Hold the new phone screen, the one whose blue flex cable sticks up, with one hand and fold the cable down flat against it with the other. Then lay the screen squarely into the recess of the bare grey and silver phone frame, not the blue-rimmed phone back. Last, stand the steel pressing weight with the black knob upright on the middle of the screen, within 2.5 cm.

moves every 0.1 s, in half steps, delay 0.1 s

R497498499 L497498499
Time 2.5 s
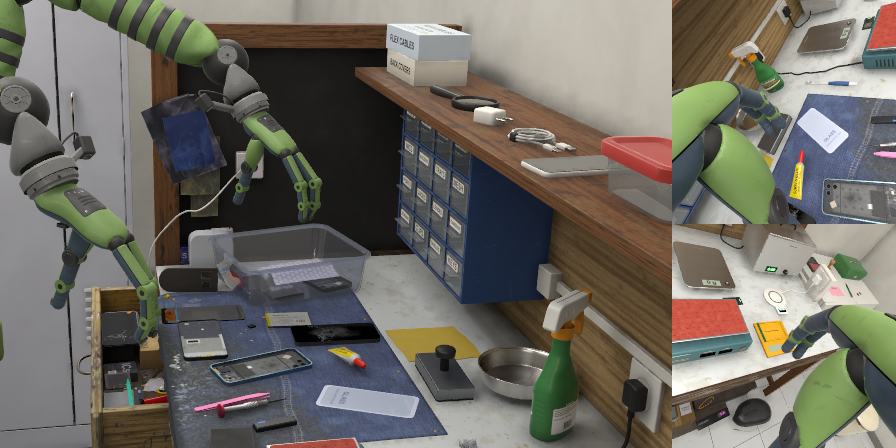C517 R439611515500600500585500447118t515472641i523610644m506610644e324529515 L480616646500600500415500553118t515527641i523390644m506390644e371527665

Rt508505502i500504499m500501500
Rt539529504i501518494m500510500
Rt568568490i502530487m499534495
Rt562601464i503543473m498543490
Rt516612445m498543481
Rt479582455m499527482
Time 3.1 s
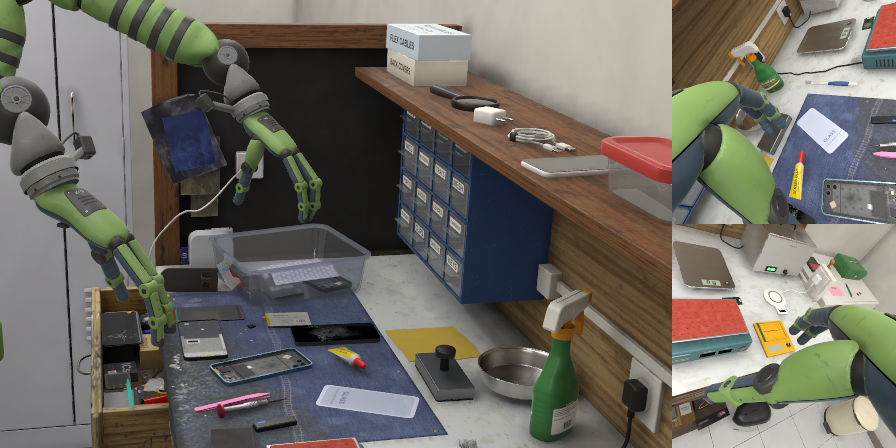C517 R439611515500600500585500447078t594559620i526652623m505651637e324529515 L480616646500600500415500553118t515527641i523390644m506390644e371527665

Rt478537479i501506493m500512489
Rt487510497i501501499m500500499
Rt495495509i502490510m500468520
Rt486487517i502476521m500395517
Rt475481518i503471522m501368463
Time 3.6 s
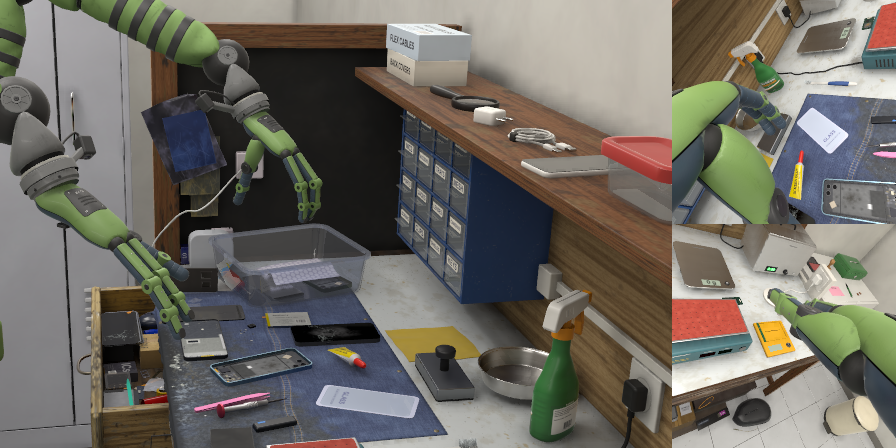C517 R439611515500600500585500447023t570613594i528655621m504647639e324529515 L480616646500600500415500553118t515527641i523390644m506390644e371527665

Rt469482511i501472517m501406427
Rt478488503m501468438
Rt490488501i500490505
Rt498488499m500500491
Rt498488495i501496502m500502493 Lm500501500
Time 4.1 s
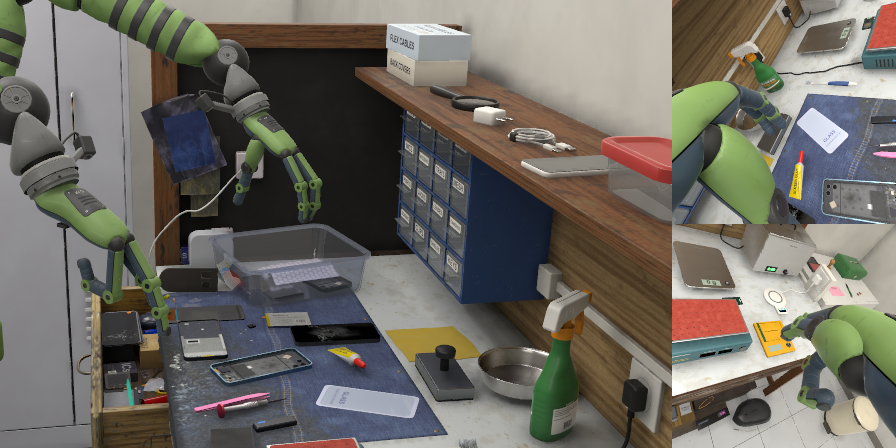C517 R439611515500600500585500447000t537605615i529623642m505528574e324529515 L480616646500600500415500553118t515527641i523390644m506390644e371527665

R496502512499496498500t498492498 L491500505499496503500t500495502i500506500m500506500
R498510533501490497500t498496499i500498501m500501498 L483506513494488507500t500489502i500512500m500512500
R498520563502482495500 L473516525488476513500t500489502i500512500m500512500
R501528592502474493500 L463524538481466518500t500492503i500512500m500512500
R502538617503466490500 L452532548477456524500t500490500i500512500m500512500
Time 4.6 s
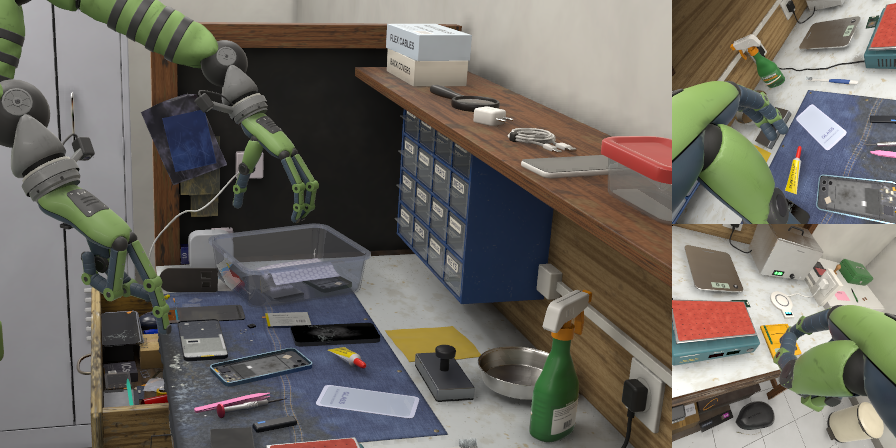C517 R439613522502600501588499453000t535592609i529619644m505530568e324529517 L477618648495600495411498545099t515516643i523402644m506402644e370527666

R504542635502460489500 L445536557474450527500t500492499i500512500m500512500
R504546646504458488500 L440540561473446531500i500512500m500512500
R504548651504456488500 L438542562472444532500t500495500i500512500m500512500
R504550651504456488500 L436544563472444532500t500492499i500512500m500512500
R504548651504454488500 L437546565472444532500t500491500i500512500m500512500
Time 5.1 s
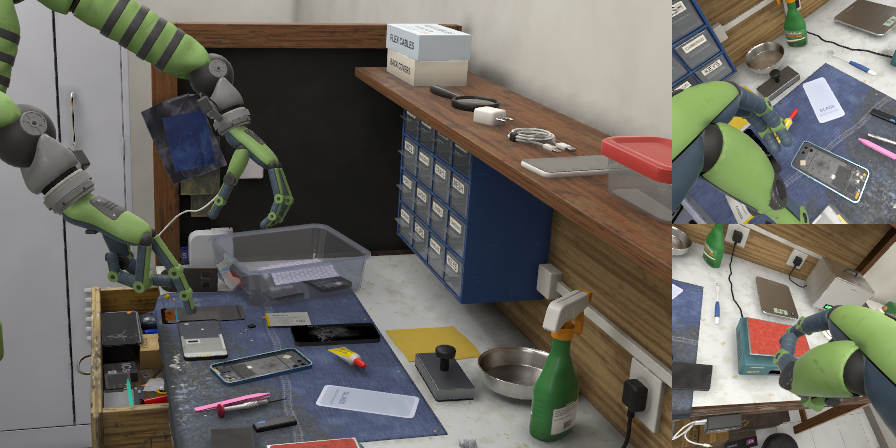C517 R441623552509600504598492481000t535591609i529619644m505530568e329529525 L464626659480594471402483510071t515508645i523422644m506422644e368526666

R504550651504454488500 L434546563472444532500t500493501i500512500m500512500
R504550651504456488500 L434546563472444532500t500490501i500507500m500510500
R502544634504460488500 L440540555475450529500t500490501i500505500m500505500
R501534609503468490500 L452530544481462522500t500489501i500503500m500503500
R501524583503474492500 L462522534485470516500t500488501
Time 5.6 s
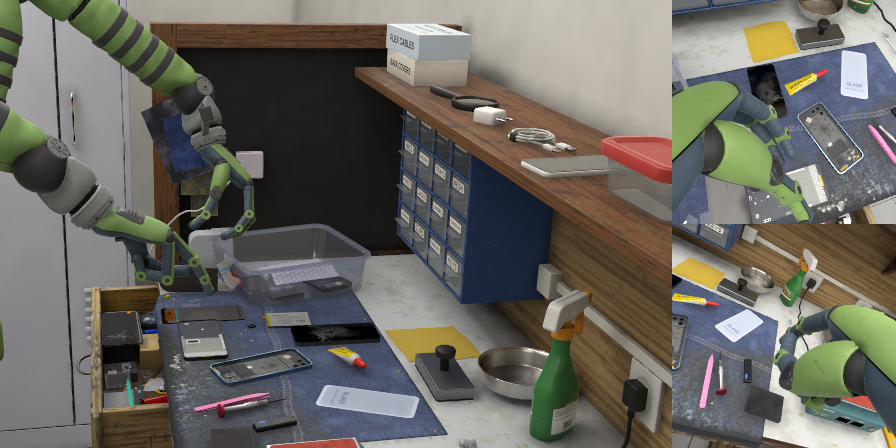C517 R443634584515598509598484513000t535591609i529619644m505530568e336533541 L451636671478579443411459478041t515493646i523436644m506437644e369527668

R501522570504478494500 L466520528487474516500t500493501
R501526575502478495500e491520629 L463524531485472516500t500494501i499506498m500503499
R502532602501470491500 L452532544481462522500t500498500i500501500m501500500
R504538629502462489500 L441540552476454526500t500497499m500499500
R508540645503458486500e513560630 L433544560473446531500t500497499
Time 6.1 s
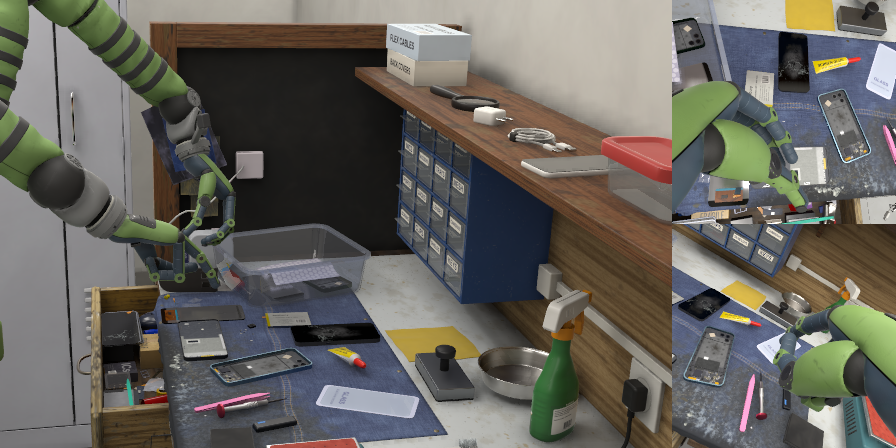C517 R444641603517597514592479532000t535591609i529619644m505530568e337538567 L443641678483568429425444464028t515483647i523440643m506439643e372529670

R509546647503458486500e525566606 L430546559472444532500t500493500i500504498m500502499
R507548649503456486500e531570589 L428546559472444532500t499500500i500499500m500500501
R505550650504456488500e538574573 L426546558472444532500m500499500
R505550650504454488500e543580563 L426548558472446532500m500499500
R507552649504456488500e547586557 L427546556472446532500t500501500
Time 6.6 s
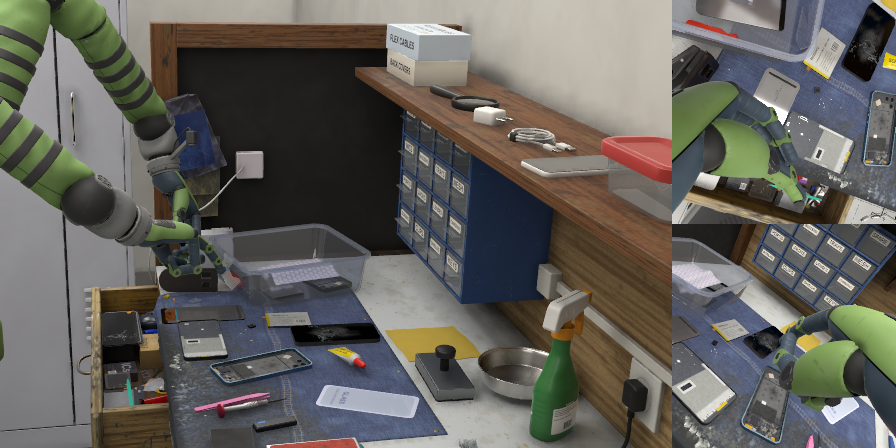C517 R446651636520595522575470559000t535591609i529619644m505530568e343553585 L430650690503549413459421454026t515480647i523438644m506438644e380533676

R512556645504458488500e552596553 L427546556472444532500
R518566639505462490500e558608551 L427550556472444532500
R528584624505468492500e563626547 L427560556472444532500
R539598607503476492500 L430576552473448530500
R545608584 L443596541479458525500
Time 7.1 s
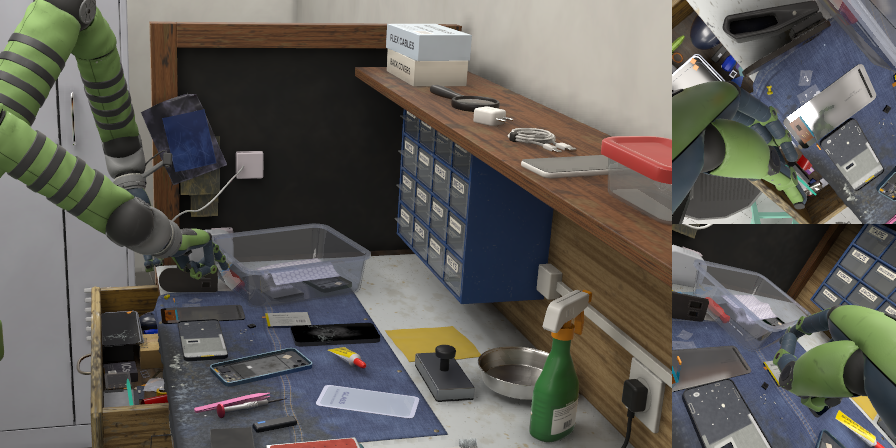C517 R450665667519593530553464577000t535591609i529619644m505530568e355577596 L416661702530533411498407464027t515480647i523438644m506438643e391544687

R546604564503494497500 L459608526486470518500
R542590544 L477604513
R537572531 L489588504
R527552520 L496564500
R518534513 L497542499
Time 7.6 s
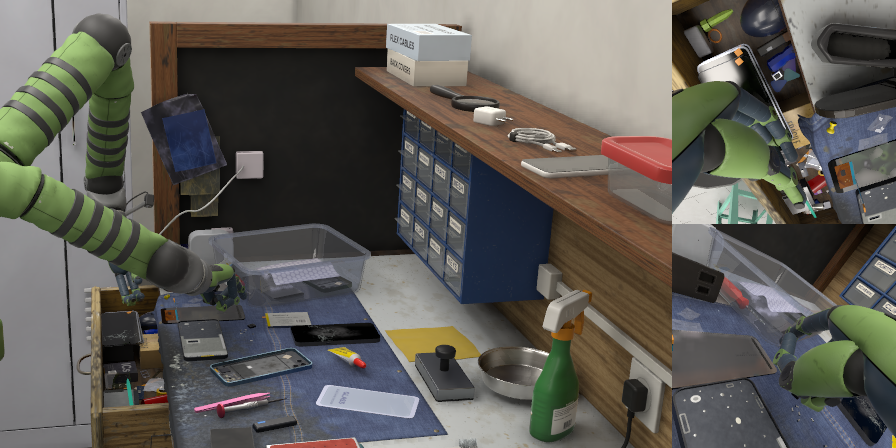C517 R459686679519593531548463579000t535591609i529619644m505530568e364602599 L410682707542529414513404474027t515480647i523438644m506438643e400561700

R508518505
L499508498500500500500
hold
hold
hold
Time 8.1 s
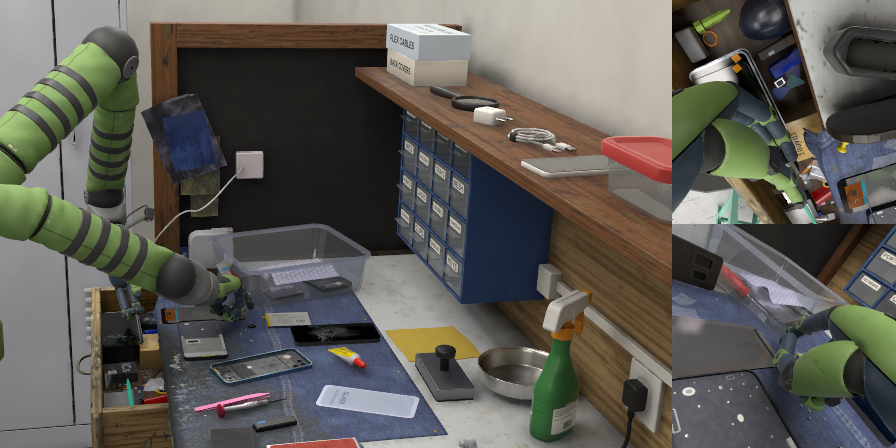C517 R461689681520593532549463579000t535591609i529619644m505530568e365606599 L410686707542529414513404474027t515480647i523438644m506438643e401564701

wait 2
R497496497 L497496499
R495496498
L497496499
L497496499
hold
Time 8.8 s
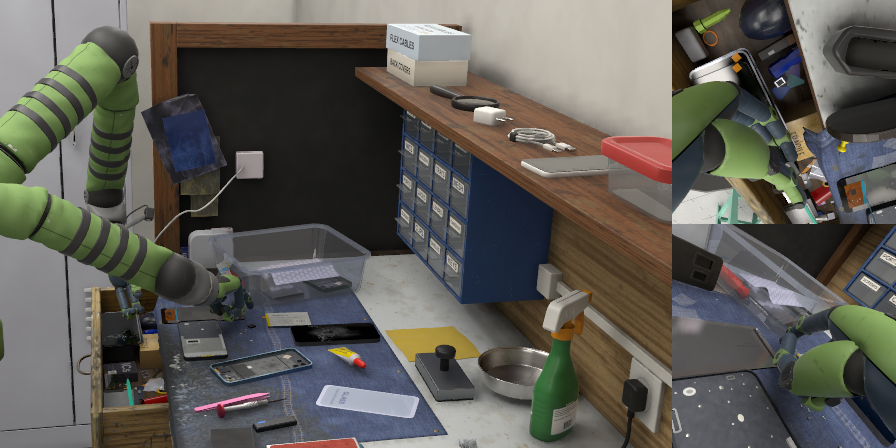C517 R460689681520593532549463579000t535591609i529619644m505530568e365606599 L410686707542529414513404474027t515480647i523438644m506438643e401563701

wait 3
R499502498
R500508500
R500512500
R498512501
R498512501
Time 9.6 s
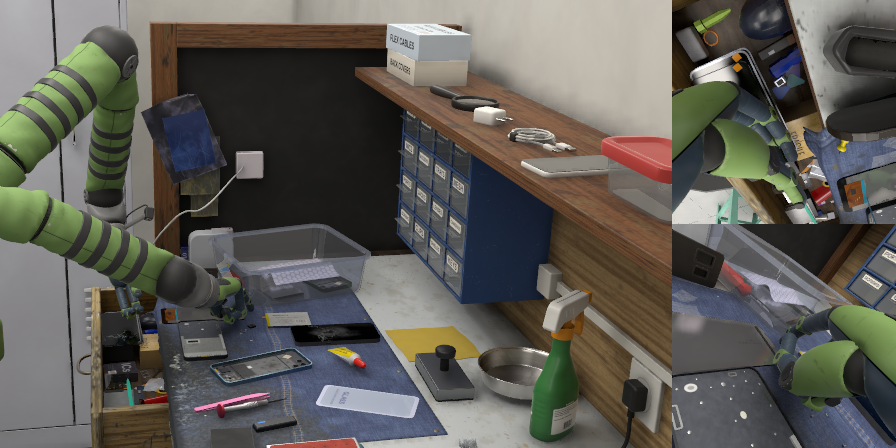C517 R461691681520593532549463579000t535591609i529619644m505530568e365608599 L410686707542529414513404474027t515480647i523438644m506438643e401563701

R497512499
R497512499
R497514499
R497498499i500499500
hold
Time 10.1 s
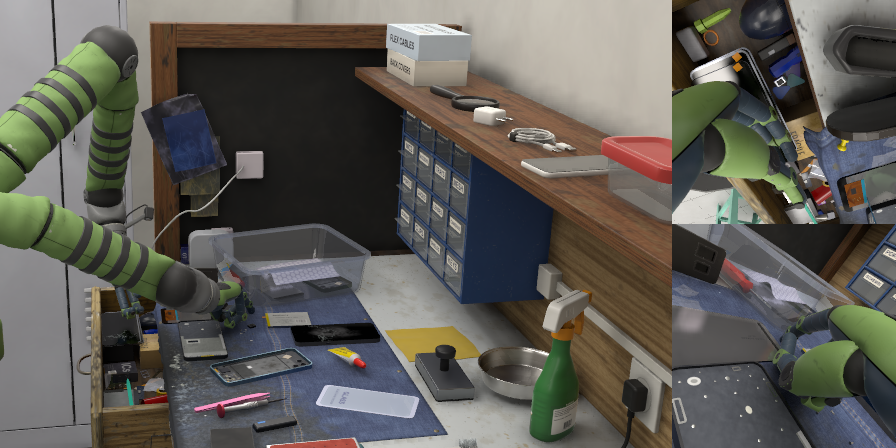C517 R461692681520592533548461579000t535591609i530620643m505530568e366610598 L410686707542529414513404474027t515480647i523438644m506438643e401563701

Ri500498500
hold
hold
hold
R490498495i500498501
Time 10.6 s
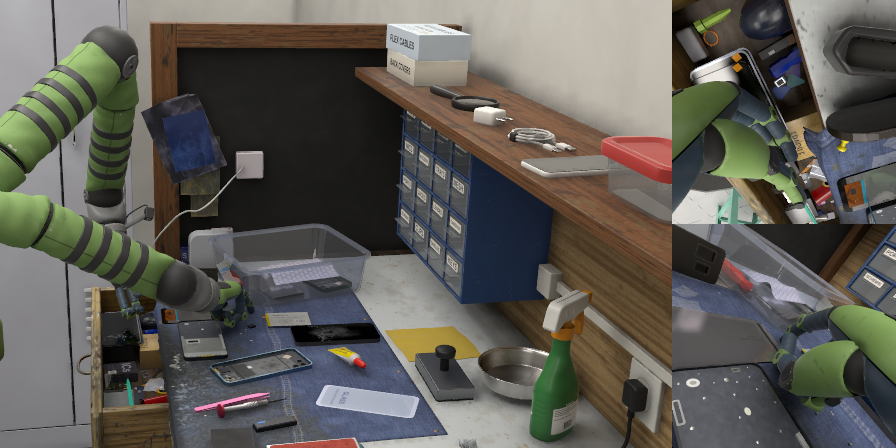C517 R461692681520593532549462579000t535591609i530619643m505530568e366609599 L410686707542529414513404474027t515480647i523438644m506438643e401563701

R481498494
R465496492
R451496489
R441498486
R437498485
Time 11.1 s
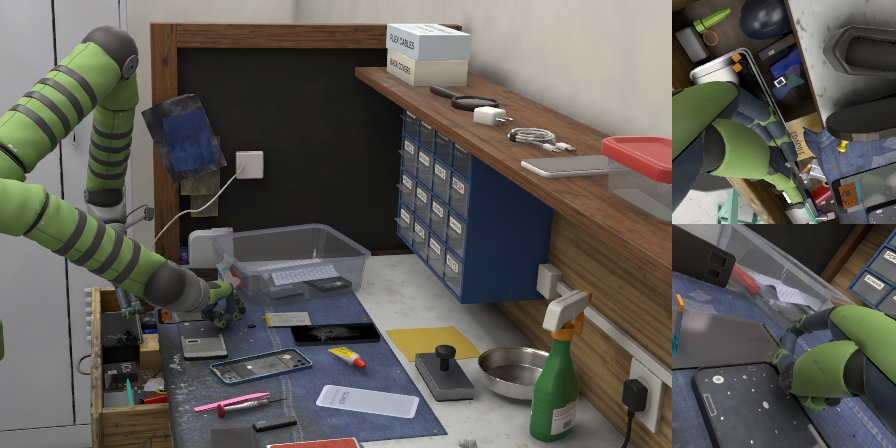C517 R454692680520593532549462579000t535591609i529619643m505530568e363600599 L410686707542529414513404474027t515480647i523438644m506438643e401563701

R443500485i501498501
R451498489
R467498493
hold
hold
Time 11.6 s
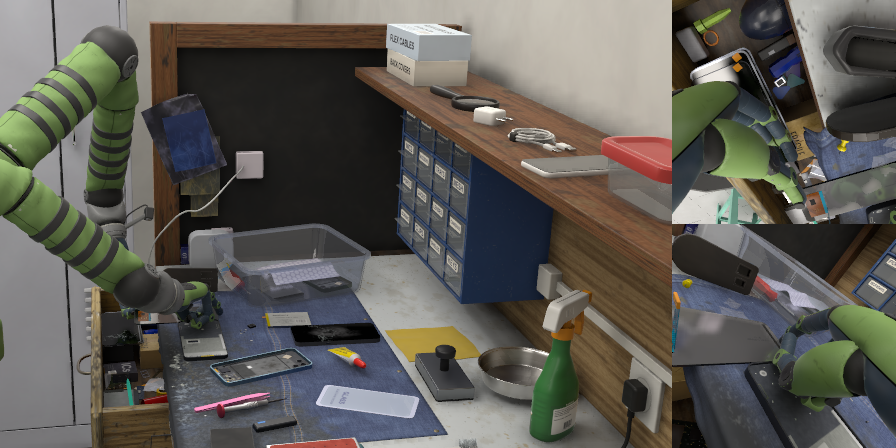C517 R445692678520593532549462579000t535591609i530619644m505530568e359592601 L410686707542529414513404474027t515480647i523438644m506438643e401563701

Ri500499501
R497500499
hold
Ri501500500
R497498499 L499498498
R497488499 L502498493
R497474499 L508500486
R500456500i499499500 L516500479
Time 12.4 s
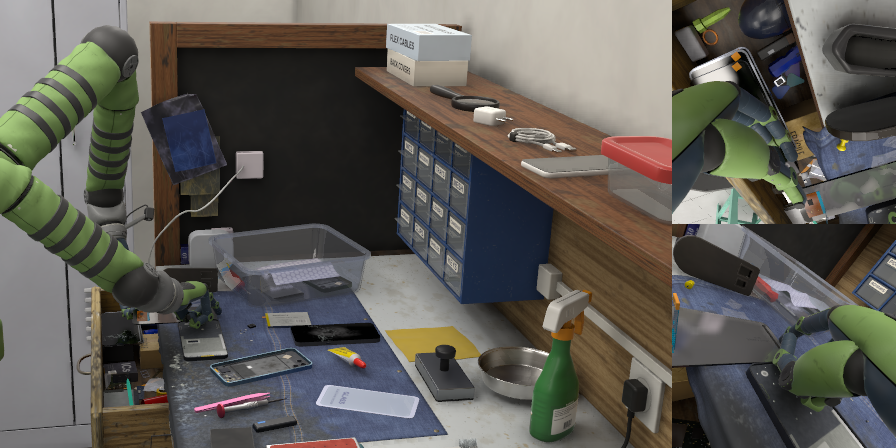C517 R445690678520593532549462579000t535591609i531619644m505530568e359591601 L410686706542529414513404474027t515480647i523438644m506438643e401563700

R502442499e491466493 L519500471
R502432499e490462491 L520500467
R502430499e490462491 L519500465
R501438497 L516500468
R499448498 L513500472
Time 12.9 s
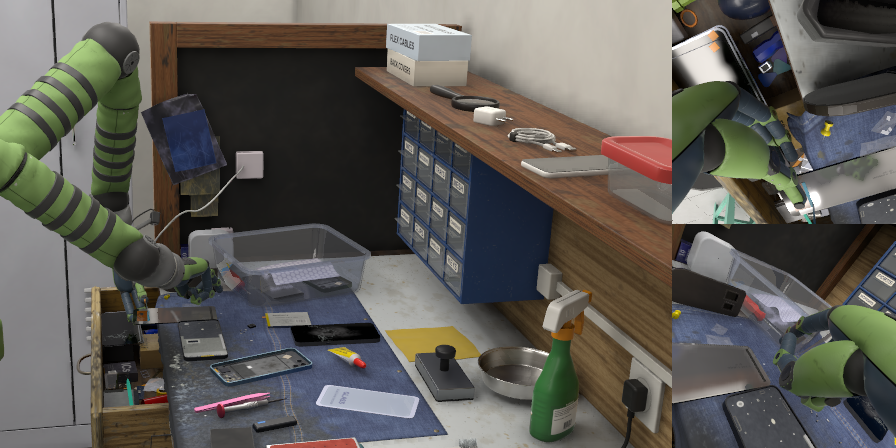C517 R446677678520593532549462579000t535591609i529618644m505530568e357582599 L415686700542529414513404474027t515480647i523438644m506438643e403561698

R499462498 L509498479
R500474500 L507498485
R499484498
hold
R497496499
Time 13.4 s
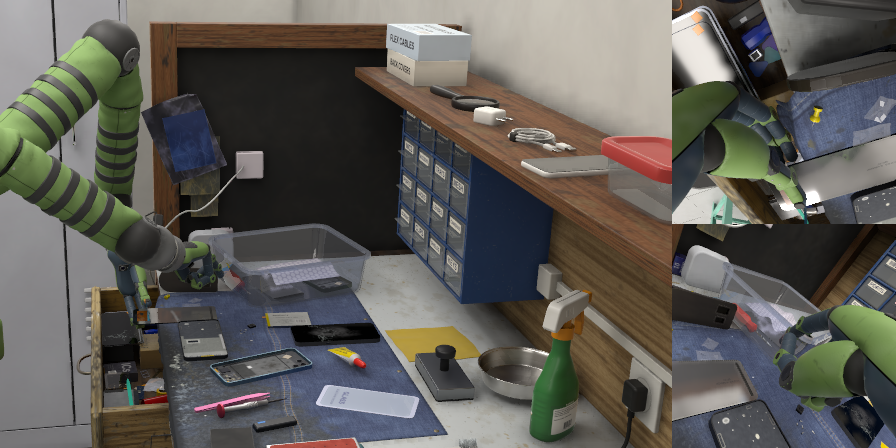C517 R446672678520593532549463579000t535591609i529618644m505530568e356579598 L416686697542529414513404474027t515480647i523438644m506438643e403560697

hold
L497498499
hold
R491496493500498500500 Lt500495500i500505500m500505500
R483488483496492501500
R469478469493486503500 Lt500495500i500505500m500505500
R454470453489478504500 Lt500495500i500505500m500505500
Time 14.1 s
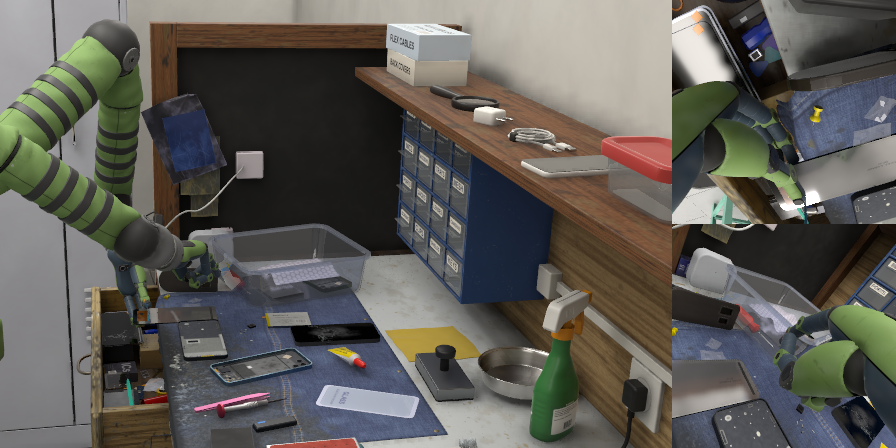C517 R444671676518593531546464581000t535591609i529618644m505530568e355576596 L416686697542529414513404474017t515476647i523443644m506443643e403560697

R441462441487472505500e478442476 Li500505500m500505500
R431456432485466506500e474438476 Lt500496500i500505500m500505500
R426454430483464506500 Lt500496499i500505500m500505500
R429454431484464508500 Lt500496499i500505500m500505500
R438460438486468508500 Lt500496499i500505500m500505500
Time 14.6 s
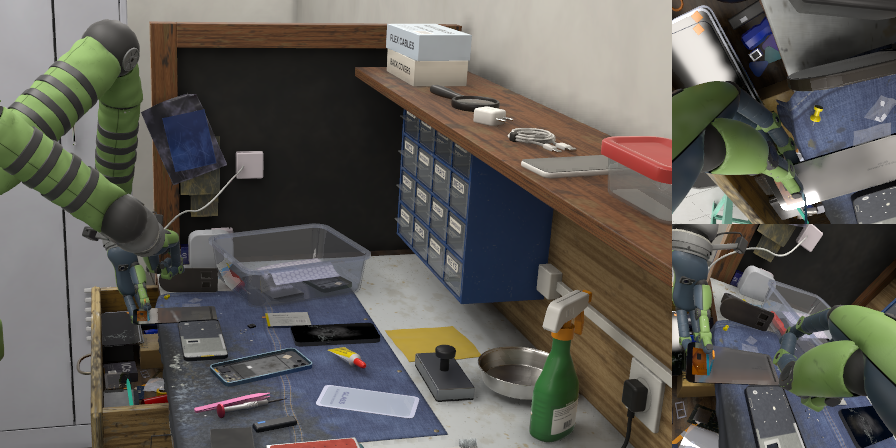C517 R430662662509597524526474593000t535591609i529618644m505530568e350563590 L416686697542529414513404474003t515469646i523451644m506451644e403560697

R448466447488474507500 Lt500499500i500502500m500501500
R458474458489480504500 Lt500494500i499503498m500501499
R470480471491486504500 Lt501488499i498506496m500503497
R480488482494490502500 Lt501484499i498508496m500505497
hold
